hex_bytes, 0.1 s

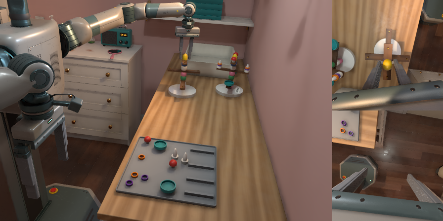R -263 471 533, 0 100 0, -16 0 -99, 128. L 133 472 1555, 0 100 0, -99 0 -12, 39. Base. Camera 698, 2 47 88, 100 -5 0

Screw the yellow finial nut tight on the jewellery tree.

800800800800800800000800800800800800800B26800800800
